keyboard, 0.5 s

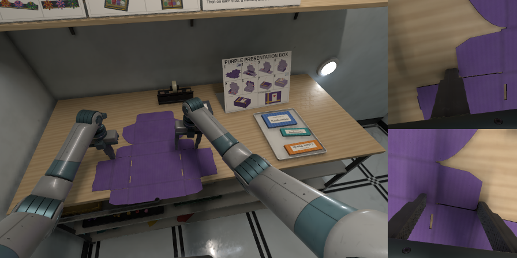R -36 756 535, -13 99 -2, 98 13 15, 90. L -391 763 481, 0 100 1, 99 0 15, 0. Base. Camera 1576, 0 76 65, 100 0 0

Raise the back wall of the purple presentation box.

R> d2 s38 q3 L> d5 s57 q3
